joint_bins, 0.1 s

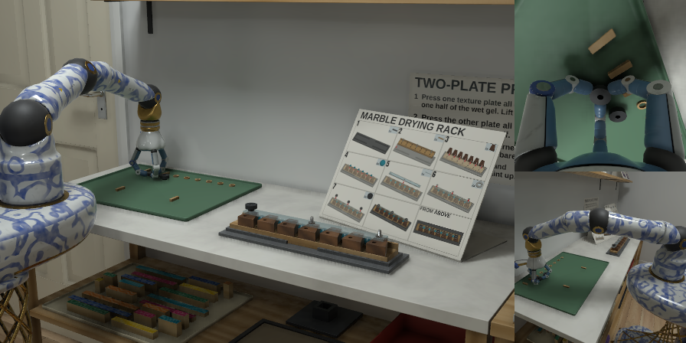R joints -30 74 -35 47 38 68 67, 663 193 5, -1 1 -100, 44 -90 -1, 25, tips 0 -21 132, 18 10 131, -18 10 131. Torso joints 532. Base. Camera -944 -1295 597, 80 54 -26, 56 -83 -1

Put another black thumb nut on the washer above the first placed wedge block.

128 126 128 129 128 129 128 19 128 128 128 128 128 128 128 128 128 128 128 128 128
